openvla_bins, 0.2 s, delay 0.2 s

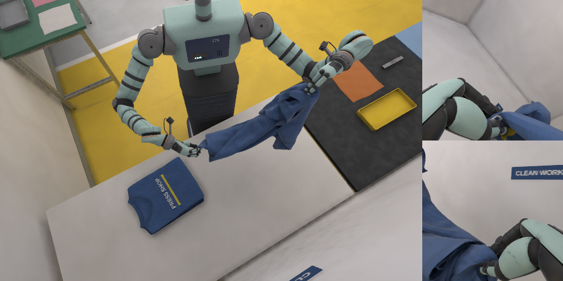R -49 34 924, 73 0 68, 50 68 -54, 0, tips 10 31 105, 19 40 105, 3 39 105. L 309 -160 709, -54 68 50, 43 -29 85, 0, tips 12 -29 105, 18 -40 105, 4 -42 106. Base. Camera 2051, -3 -36 -93

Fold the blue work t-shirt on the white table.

116 119 96 114 120 140 0 128 128 128 128 128 128 128 128 128 136 132 145 138 127 128 1 128 128 128 128 128 128 128 128 128 128 128 128
